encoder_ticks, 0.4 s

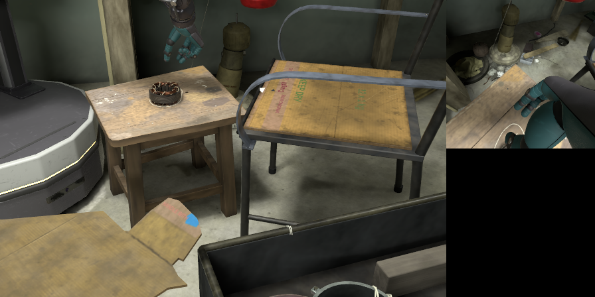R joints -26 70 139 27 -77 -54, 492 310 459, -42 -25 -87, 13 93 -33, 35, tips 15 22 123, 24 74 123, 6 70 122, -9 30 77, -18 32 69. Torso joints 373. Camera 1339 -636 939, -50 69 -53, 81 58 -1
1756,2849,139,2352,1176,1439,35,15,22,123,24,74,123,6,70,122,-9,30,77,-18,32,69,373

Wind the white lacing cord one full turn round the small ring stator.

1747,2908,100,2303,1250,1488,40,15,21,122,24,74,123,6,75,123,-8,31,78,-18,33,70,373
